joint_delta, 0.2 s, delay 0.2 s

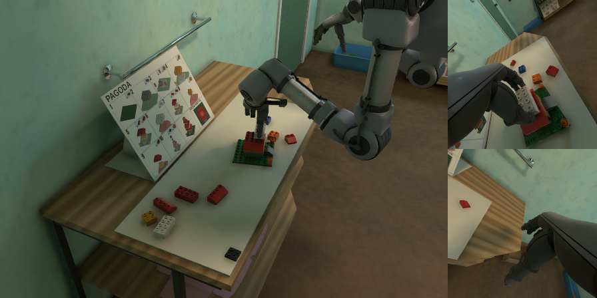R joints -6 6 135 0 -91 0, 401 -303 993, 1 -10 -100, 100 1 1, 96, tips 15 -12 123, 26 105 124, 5 106 125, -16 106 122, -40 102 103. L joints -8 0 120 31 -91 -53, 370 178 872, -1 0 -100, -50 87 0, 58, tips 15 -10 125, 24 -82 125, 5 -82 125, -12 -43 55, -28 -40 51. Torso joints 534. Base. Camera -239 1089 1583, 52 -62 -59, -77 -64 0

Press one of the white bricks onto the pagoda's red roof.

Rt500500500i500500500r500500500 L495500482499517486485t503466493i499517498m500518496r500500500l500500500 B500500500
